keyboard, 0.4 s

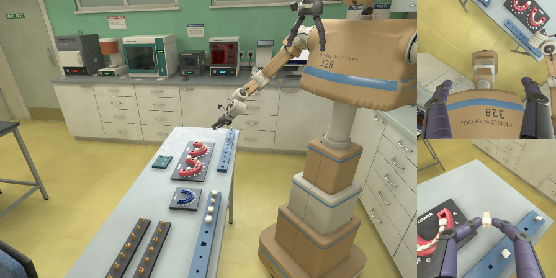R 31 578 1245, -44 71 55, 78 0 62, 14, tips 0 -15 145, 0 16 146. L 347 103 912, 0 100 0, -49 0 87, 126, tips 0 75 146, 0 -74 147. Base. Camera 679, -1 46 89, 100 3 0

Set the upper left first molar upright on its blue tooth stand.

R> d5 s62 k13 e13 l8 x14
